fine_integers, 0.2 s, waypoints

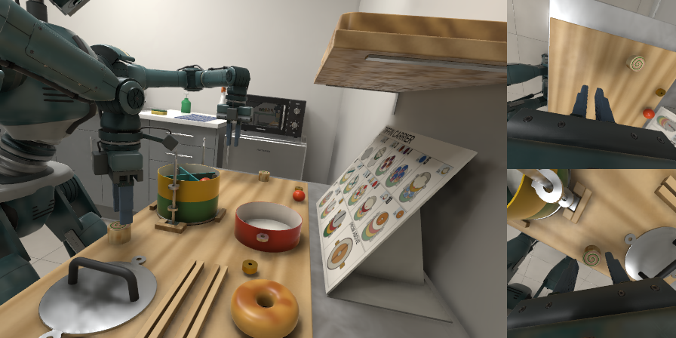R 347 -162 890, 1 0 -100, 71 -71 0, 50. L 434 302 963, 1 0 -100, 100 0 1, 14. Base. Camera 650 -600 1127, -14 96 -26, 98 18 11
34664,-16206,88980,29030,11990,128,5013,43384,30159,96344,22130,22176,35,1437,0,0,0

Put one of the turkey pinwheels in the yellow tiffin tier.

34647,-16157,86048,29078,11902,170,5013,43378,30168,96398,22081,22259,-16,1437,-11,-14,-1
